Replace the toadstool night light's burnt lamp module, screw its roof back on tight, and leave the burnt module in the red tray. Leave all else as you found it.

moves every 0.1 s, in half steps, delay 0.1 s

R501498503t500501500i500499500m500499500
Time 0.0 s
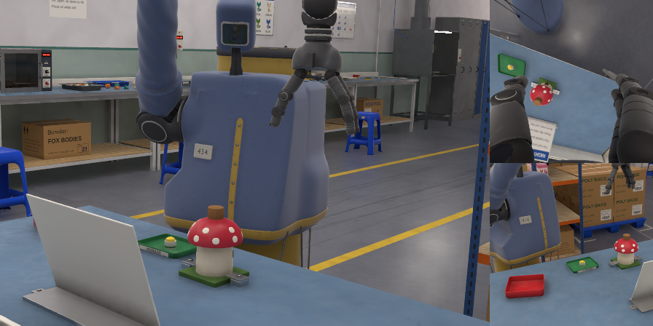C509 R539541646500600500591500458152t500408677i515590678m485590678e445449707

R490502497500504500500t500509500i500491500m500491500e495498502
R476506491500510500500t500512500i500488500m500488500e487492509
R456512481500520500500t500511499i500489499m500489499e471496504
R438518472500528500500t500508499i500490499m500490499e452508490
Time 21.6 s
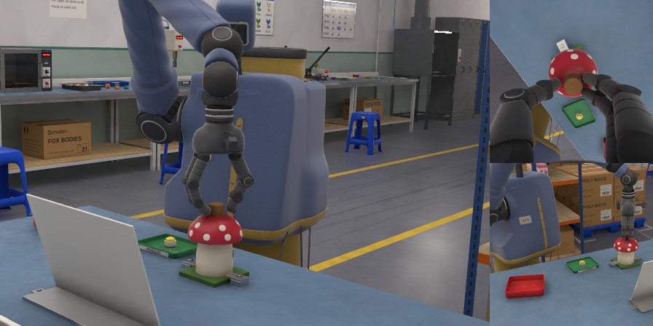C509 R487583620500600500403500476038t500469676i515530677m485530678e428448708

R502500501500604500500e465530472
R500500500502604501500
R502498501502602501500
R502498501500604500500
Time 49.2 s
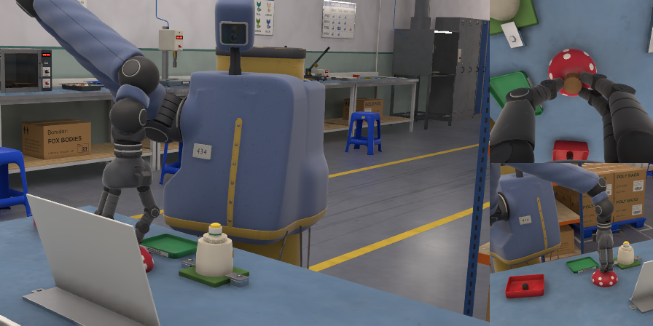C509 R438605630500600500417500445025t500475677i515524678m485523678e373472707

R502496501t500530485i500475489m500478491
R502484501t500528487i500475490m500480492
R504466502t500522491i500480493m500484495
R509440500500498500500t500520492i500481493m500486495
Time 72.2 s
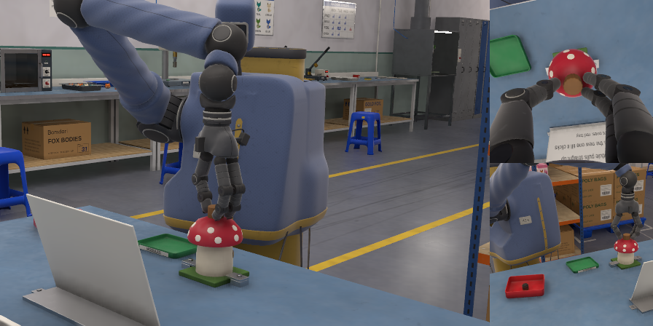C509 R486585620500600500563500422039t500469677i515530679m485530678e401477687

R502498501500410500500
R501498498500400500500e520468518
R503498499500398500500
R503496499498396499500e525468521
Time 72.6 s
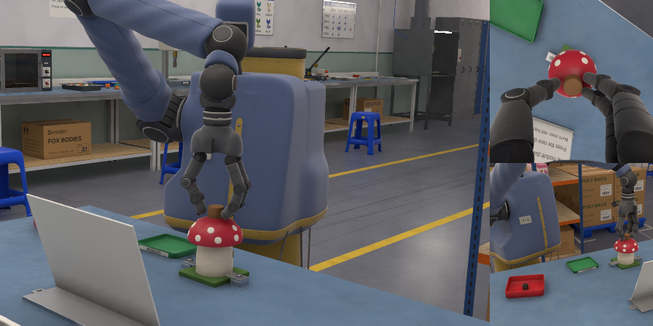C509 R486585620500600500597500477039t500469677i515530679m485530678e405470691

R502498501500396500500
R503498499500396500500
R504498500500396500500e531468519
R503498499498396499500
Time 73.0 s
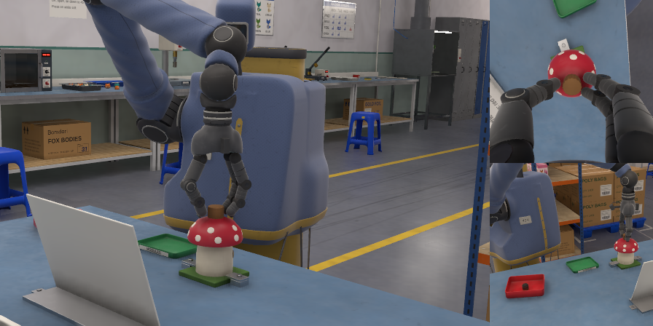C509 R486585619500600501586500552039t500469677i515530679m485530678e411463696

R503498499498396499500e533468523
R504498500500396500500
R504498500500396500500
R504498502500396500500e538472523
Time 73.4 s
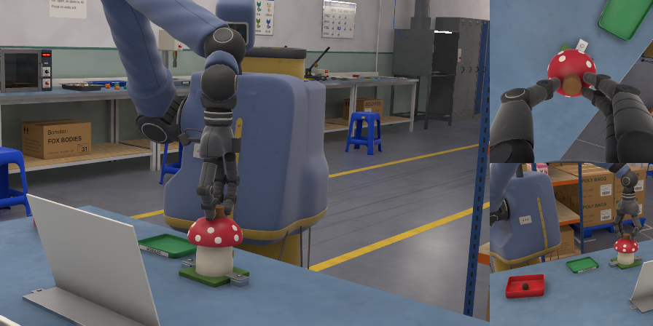C509 R487585619500600500534500594039t500469677i515530679m485530678e419456701

R504498502498396499500
R504496502498394499500
R503498504500396500500e544476523
R503500504500396500500
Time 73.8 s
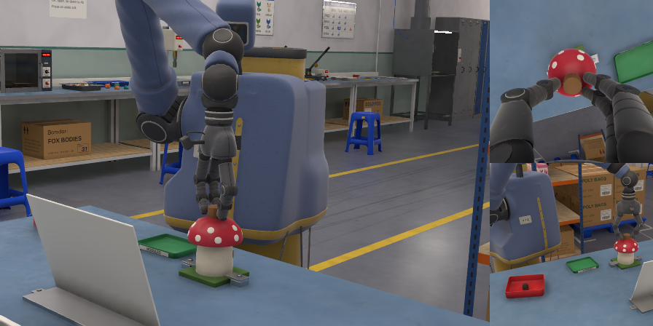C509 R487585619500600500450500587039t500469677i515530679m485530678e427450706

R504498502500396500500
R504498502500396500500
R503498504498398499500e547484522
R501498503498404499500
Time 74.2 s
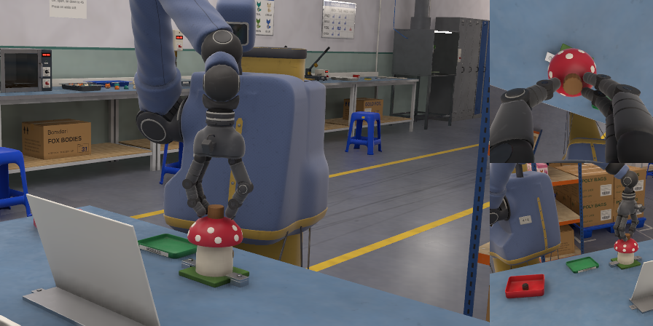C509 R487585619499600500404499527039t500469677i515530679m485530678e438445711

R501496503500412500500
R501498503500422500500t500506500i500494500m500494500e513498502
R501498503500436500500e483506490
R499498502501454498500t500506500i500494500m500494500e474508485
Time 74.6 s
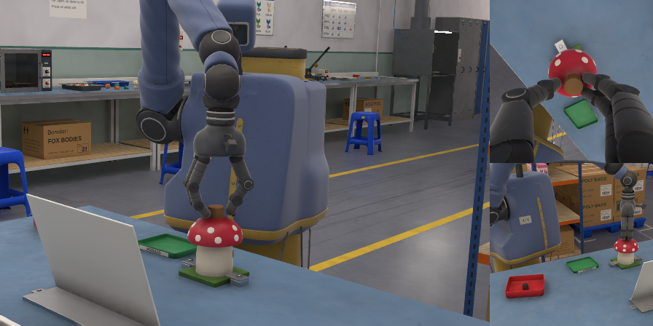C509 R487585620499600500404499472036t500470677i515529679m485529678e445442716

R499498502500478500500t500505500i500494500m500494500
R503498504500494500500t500507498i500494498m500494498
Rt500516494i500488496m500489496
Rt500520491i500484493m500485494
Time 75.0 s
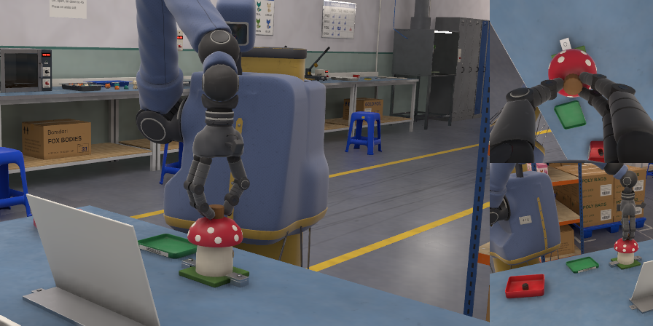C509 R487585620500600500412500452024t500476677i515524679m485523678e443443715

R502496501500512500500t500526488i500479491m500479492e480510486
R502496501500532500500t500530485i500475490m500476490e449522471
R502496501500558500500t500531485i500474490m500475490e421536457
R500496500500584500500
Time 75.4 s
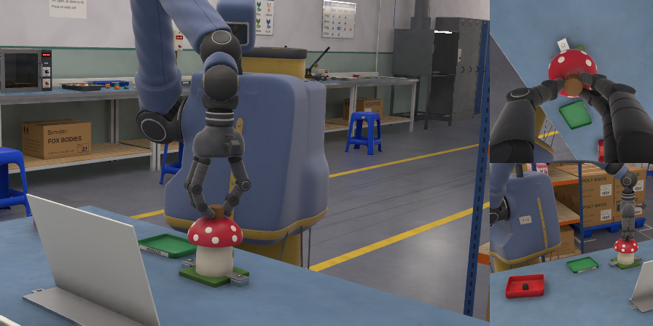C509 R487585620500600500406500466022t500478676i515522678m485522678e438444712

R500496500500600500500m500475490
R502496501500608500500
R502494501500612500500
R500494500500610500500
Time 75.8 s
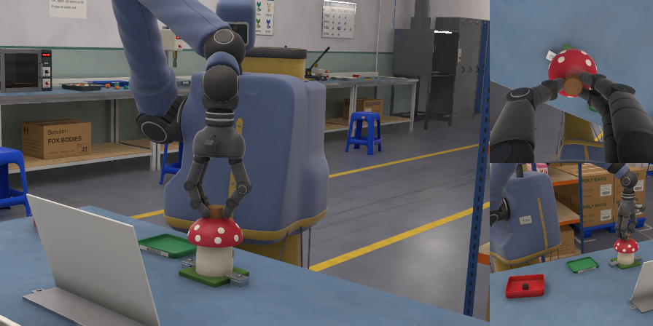C509 R487585619500600500407500538021t500478676i515522678m485521678e425451705

R499494502500610500500
R499494502500608500500e463536471
R499494502500606500500
R499494502500604500500e470534475
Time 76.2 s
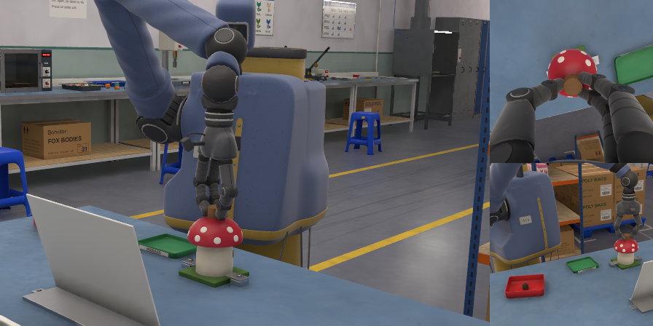C509 R487586619500600500463500593021t500477676i515522678m485521678e416459698

R499494502500604500500
R500494504500606500500
R500494504500606500500e472536475
R500494504500606500500
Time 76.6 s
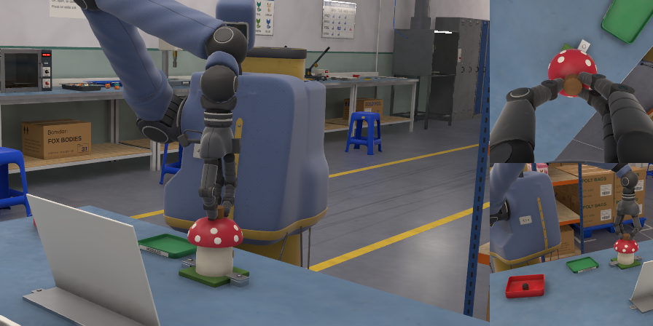C509 R486586619500600500539500592021t500477676i515522678m485521678e409467693

R500494504500604500500e482530482
R502494505500592500500e491518491
R502494505500580500500
R502494505500566500500e492516489
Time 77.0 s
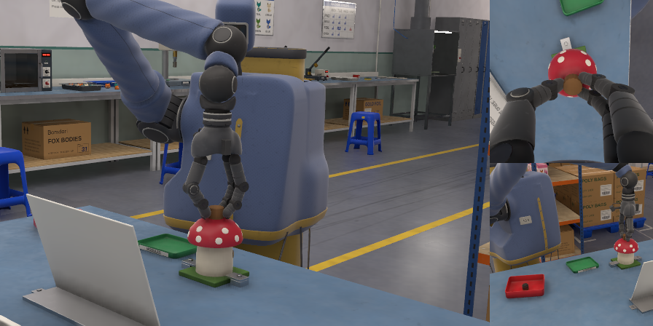C509 R486586619500600500590500544021t500477676i515522678m485521678e405472690

R503494504500550500500
R503494504500534500500
R503494504500524500500
R503494504500520500500
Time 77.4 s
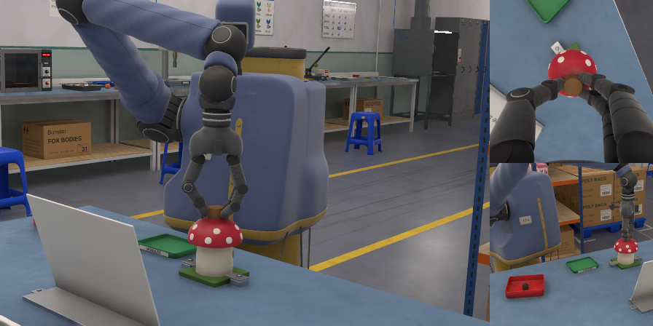C509 R486586619500600500599500511021t500478676i515522678m485521678e402475688

R503494504500520500500e509490504
R503494504500518500500e519476511
R505494504499518502500
R505494504500520500500
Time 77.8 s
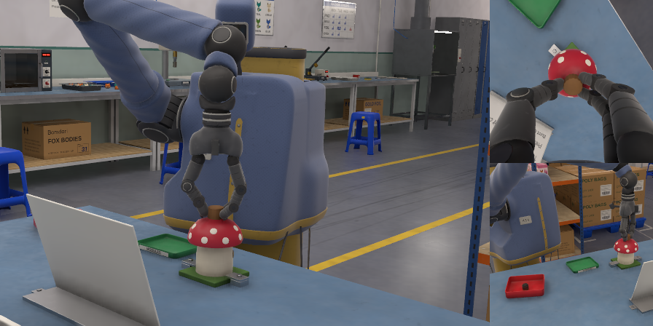C509 R486586619500600500600500497021t500478676i515522678m485521678e403474689

R503494504500520500500
R503494504500520500500
R503494504500520500500e504502497
R503494504500520500500
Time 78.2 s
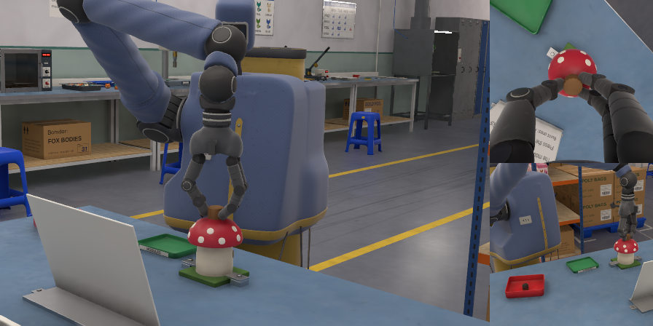C509 R486586619500600500598500482021t500478676i515522678m485521678e403474689

R503494504500520500500
R504494502500520500500
R504494502499520502500
R502498501500500500500
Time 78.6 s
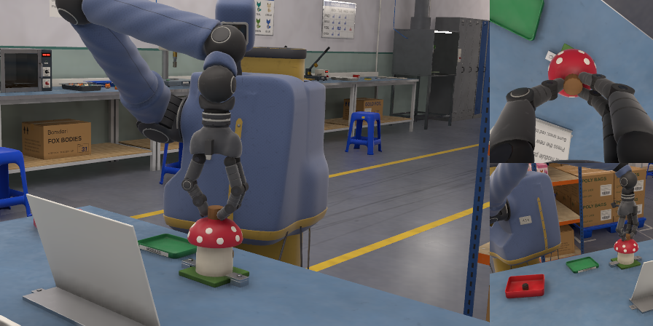C509 R486586620500600500595500469021t500478676i515522678m485521678e402475688

R502498501
hold
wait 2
Rt500529486i500476490m500476490
Rt500515495i500488496m500488496
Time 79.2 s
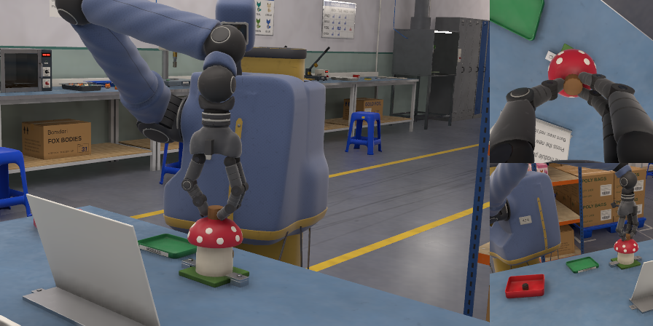C509 R486586620501600500596499471021t500478676i515522678m485521678e402476688

R502496501499502502500t500499500i500500501m500500501
R502482501t500498500i500502500m500502500
R502462501t500497500i500502500m500502500
R504432502t500497500i500503499m500503499e517462524
R504410502t500492500i500508499m500508499e536430546
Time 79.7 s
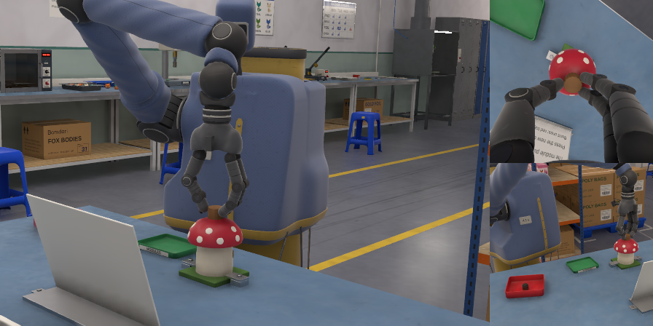C509 R486584620500600500596500470027t500475676i515524679m485524679e403474689

R503406504t500485500i500516500m500516500e540430550
R504414502t500487500e530450539
R503436499
R501456498
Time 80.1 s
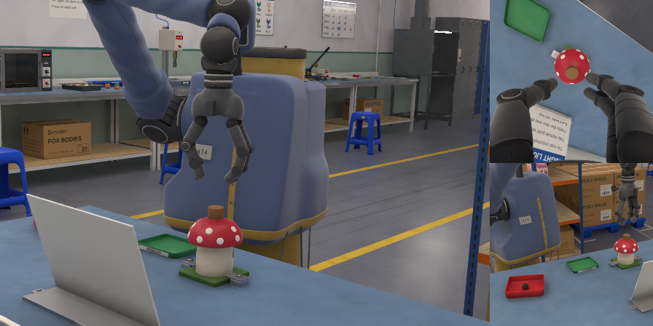C509 R486564620500600499595500470053t500461677i515537678m485537678e409460699

R502478501
Rt500499500
hold
hold
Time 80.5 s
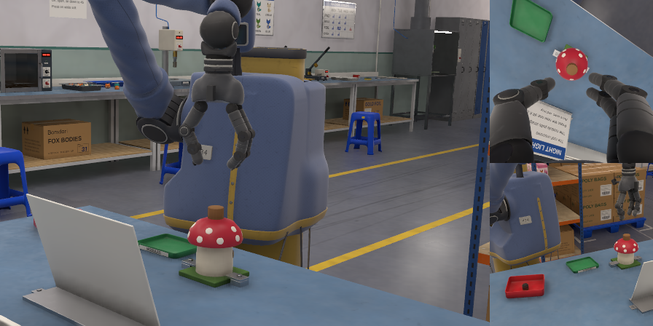C509 R486558620500600500595500470059t500459676i515540678m485540678e410458701

hold
hold
hold
hold
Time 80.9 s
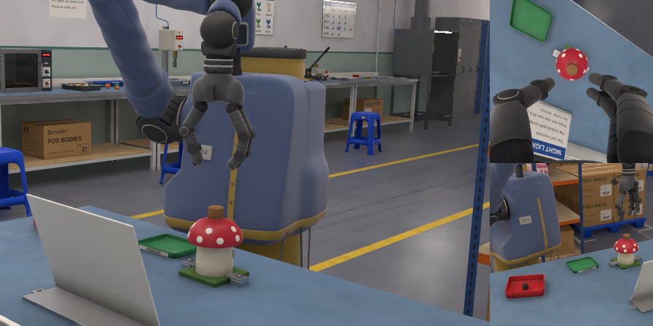C509 R486558620500600500595500470059t500458676i515540678m485540678e410458701

hold
hold
hold
hold
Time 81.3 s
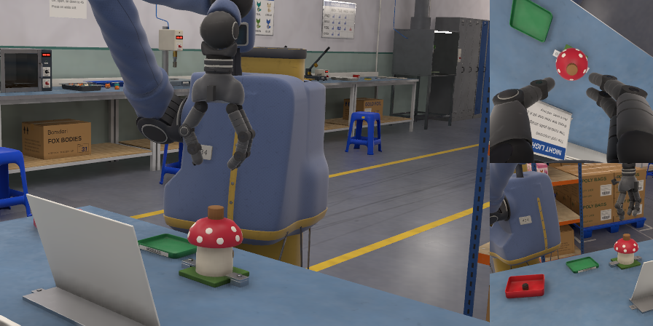C509 R486558620500600500595500470059t500458676i515540678m485540678e410458701

done
